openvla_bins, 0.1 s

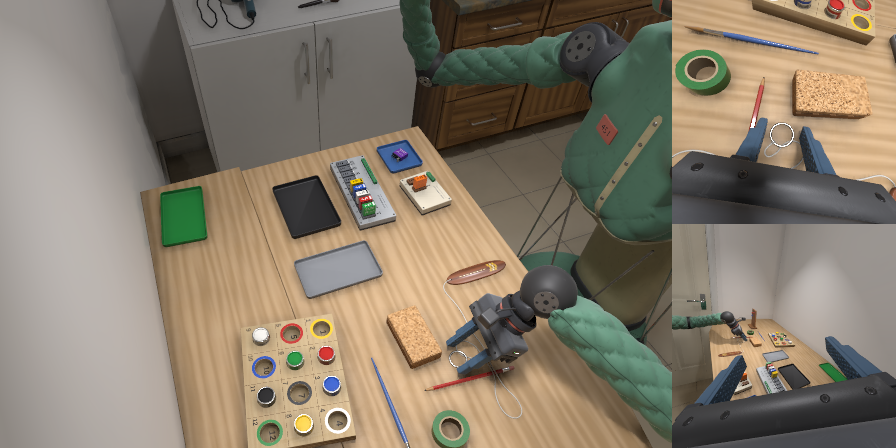R 128 -551 1184, -22 78 -58, -90 -39 -18, 110. L 229 242 976, -58 63 52, -22 -73 65, 46. Camera 1758, -1 -66 -75

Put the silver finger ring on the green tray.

128 128 128 128 128 128 255 128 129 130 128 128 128 106
